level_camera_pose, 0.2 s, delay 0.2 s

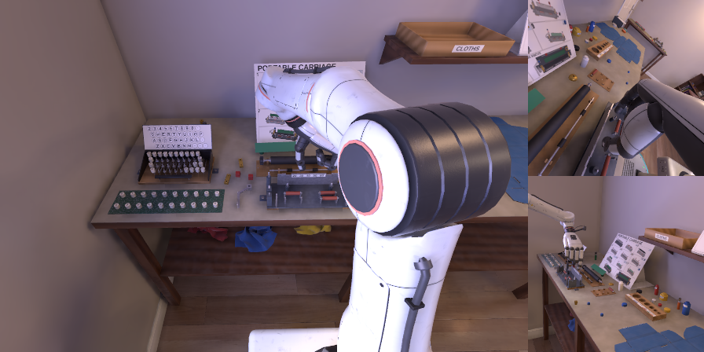R 163 522 566, 0 100 0, 100 0 3, 42, tips 22 23 176, 21 110 178, 9 62 105, -14 57 94, -30 56 84. Base. Camera 628, 0 71 71, 100 0 0
R541630391500600500600500503042t500500500i500500500m500500500r500500500l500500500 B500500500

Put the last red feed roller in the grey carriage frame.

R562630406500600500600500502043l500500499
